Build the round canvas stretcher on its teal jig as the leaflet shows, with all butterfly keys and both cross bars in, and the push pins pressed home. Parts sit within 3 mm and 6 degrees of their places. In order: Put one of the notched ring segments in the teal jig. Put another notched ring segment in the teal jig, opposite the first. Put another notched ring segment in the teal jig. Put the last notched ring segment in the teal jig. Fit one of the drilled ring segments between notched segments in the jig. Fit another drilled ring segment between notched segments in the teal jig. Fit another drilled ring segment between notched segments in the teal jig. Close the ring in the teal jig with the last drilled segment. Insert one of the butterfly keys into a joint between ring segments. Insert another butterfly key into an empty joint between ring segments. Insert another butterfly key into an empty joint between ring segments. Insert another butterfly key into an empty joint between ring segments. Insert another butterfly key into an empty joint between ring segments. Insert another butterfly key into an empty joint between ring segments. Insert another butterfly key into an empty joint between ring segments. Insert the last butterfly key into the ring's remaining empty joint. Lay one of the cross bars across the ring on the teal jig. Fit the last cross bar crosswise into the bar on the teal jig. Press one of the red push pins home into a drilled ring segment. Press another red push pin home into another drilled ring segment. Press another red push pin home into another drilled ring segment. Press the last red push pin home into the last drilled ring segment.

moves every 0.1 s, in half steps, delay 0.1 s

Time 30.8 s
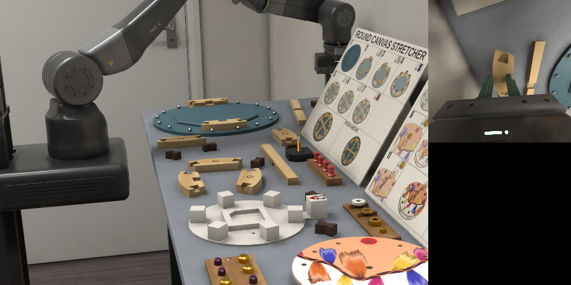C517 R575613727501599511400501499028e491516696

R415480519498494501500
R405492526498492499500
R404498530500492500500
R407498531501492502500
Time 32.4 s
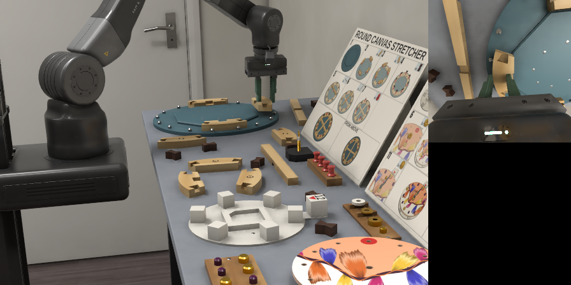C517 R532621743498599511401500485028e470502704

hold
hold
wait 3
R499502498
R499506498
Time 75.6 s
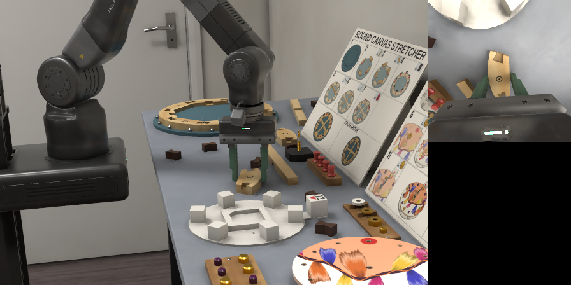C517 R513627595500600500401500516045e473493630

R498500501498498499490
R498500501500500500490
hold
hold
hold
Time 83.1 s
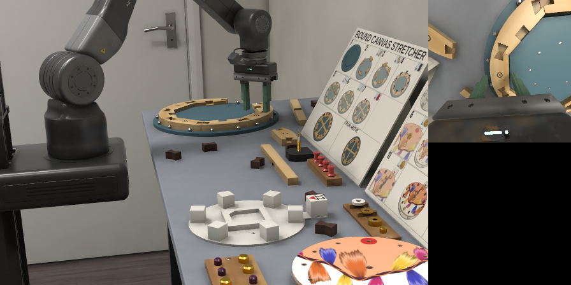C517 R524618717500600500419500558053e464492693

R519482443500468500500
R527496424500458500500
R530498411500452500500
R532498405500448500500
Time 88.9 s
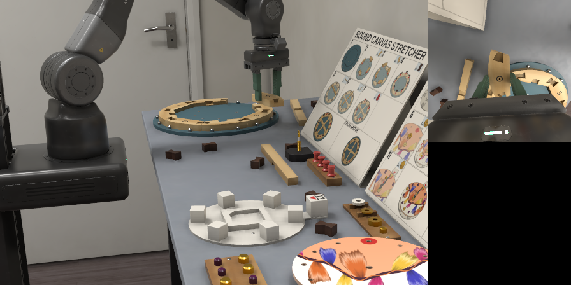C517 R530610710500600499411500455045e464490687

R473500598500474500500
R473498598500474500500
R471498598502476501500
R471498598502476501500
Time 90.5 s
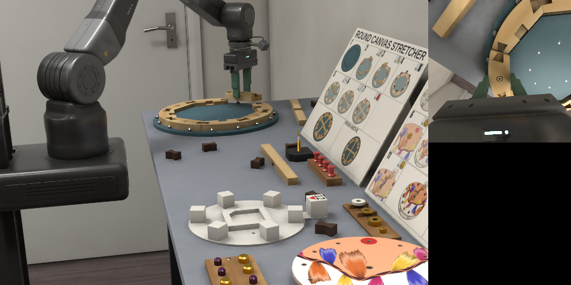C517 R516619765500600500441500419045e460504717

hold
hold
hold
R499498496
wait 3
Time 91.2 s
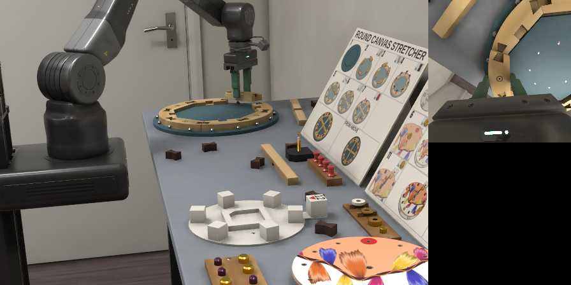C517 R516619765500600500441500419045e460504717

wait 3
R500500500
R501502502
R499506502
R498508499
R497508497
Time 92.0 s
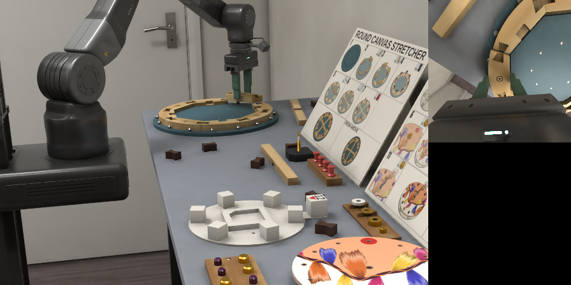C517 R516620766500600500441500419045e460505717

R497510495
R497512495
R497512497
R499510498
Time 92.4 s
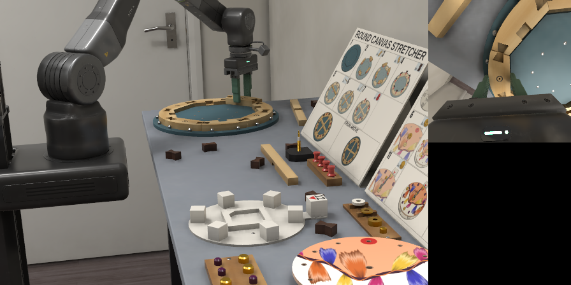C517 R516624765500600500441500419045e461507718

R499508498
R499504498
hold
hold
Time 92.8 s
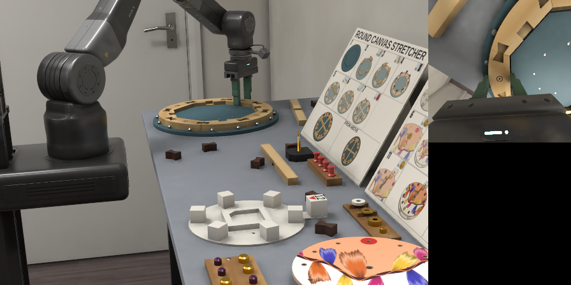C517 R516625765500600500441500419045e462507719

R499498498500500500510
R499498498500500500508
hold
hold
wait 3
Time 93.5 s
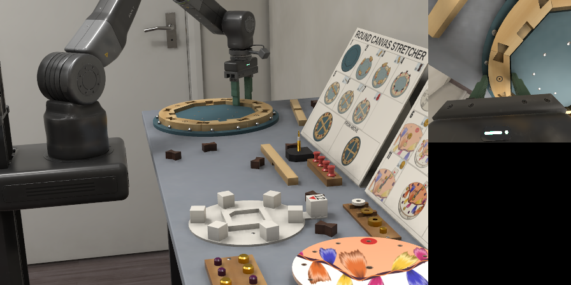C517 R516625765500600500441500419053e462507719

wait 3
R498480499
R499458498500500500488
R506440495501500498500
R517436492499500498500
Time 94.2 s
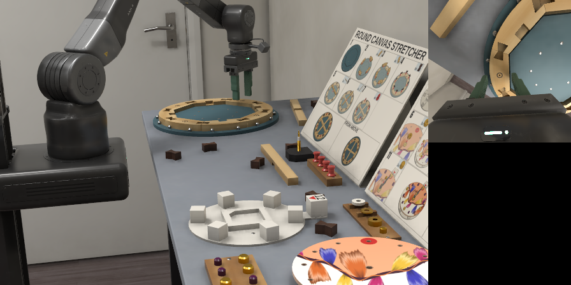C517 R517617765500600500441500419053e460504716

R541458487497502497500
R566486482497504497500
R588498476497504495500
R598498473495504494500
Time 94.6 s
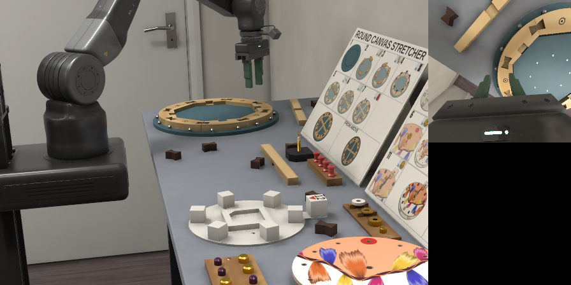C517 R528612763502600498439500420041e463504715

R602498472495504494500
R602498472497504495500
R602498472498506493500
R602498472496506493500
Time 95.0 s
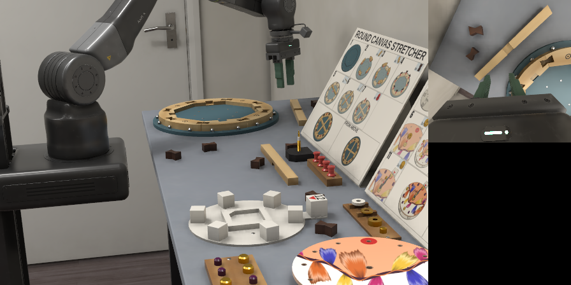C517 R551612757506600495437500423041e475513714

R600498473495504494500
R593500473497504495500
R573510480
R548520485499502498500
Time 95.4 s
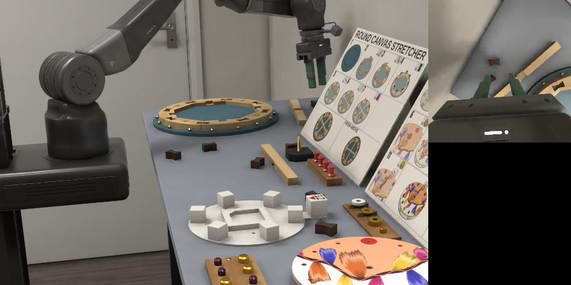C517 R572612751509599492434500425041e487527714

R525532493
R509538497
R501530498502498501500
R498516499
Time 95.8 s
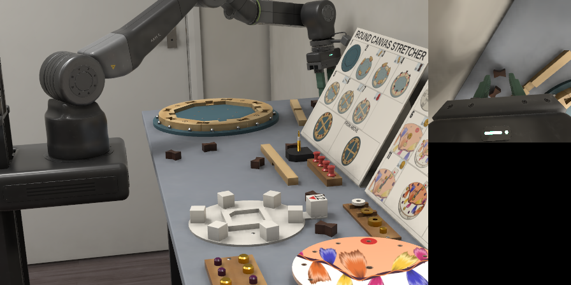C517 R578620750509599492434500425041e493536715

R498506499
hold
hold
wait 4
R497506497
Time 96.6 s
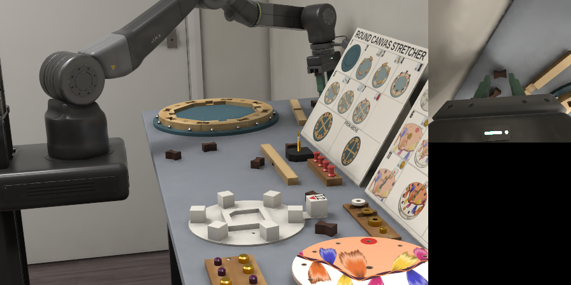C517 R578621750509599492434500425041e493537715

R497514495500498500500
R497518495
R499518498
R498514499
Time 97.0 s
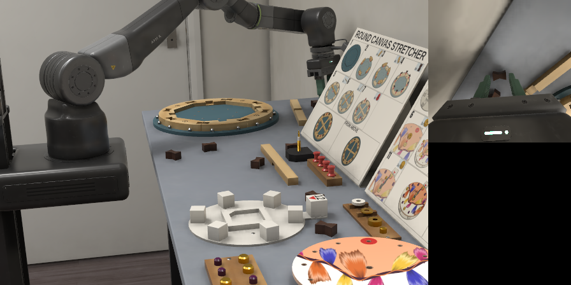C517 R577625750509599492435500424041e493538715

R498508499
hold
hold
R499496498500500500460
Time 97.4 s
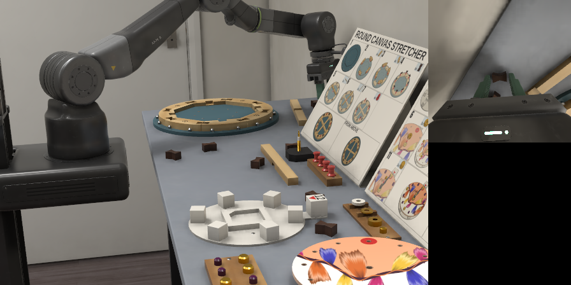C517 R577627750509599492435500424041e494539716

hold
R499498498
hold
hold
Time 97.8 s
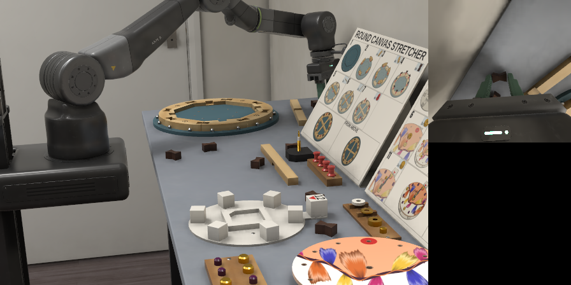C517 R578627750509599492435500424031e494539715

hold
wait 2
R497480497501500498500
R493458496497502495500
R481430494493506489500
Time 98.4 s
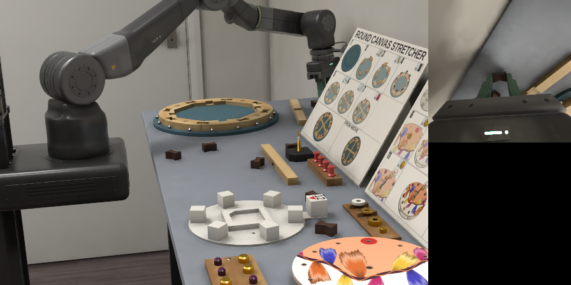C517 R577624750510599492435500424031e493538715

R469420493487512486500
R453434497487518488500
R440464505488524490500
R428484510492530493500
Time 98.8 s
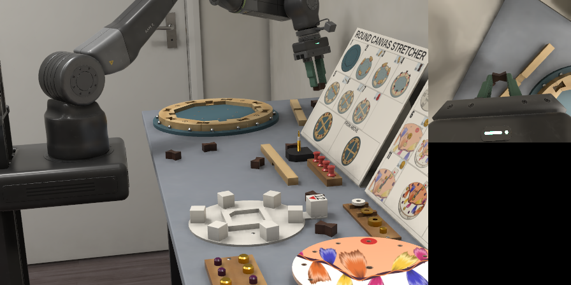C517 R569610750517597482427500432031e485525715

R418494515495534496500
R413498518496536499500
R415498521498536499500
R415498521499536502500
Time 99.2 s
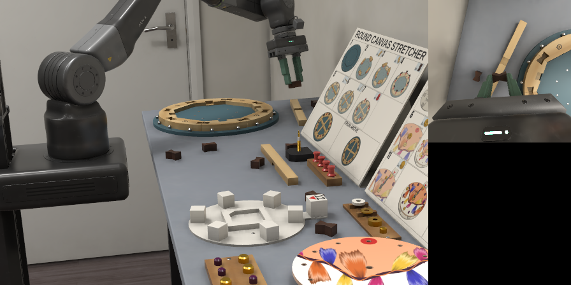C517 R549609755514595473410501456031e473517719

R416498523501536502500
R418498524504534501500
R420498524506534502500
R420498524506534502500
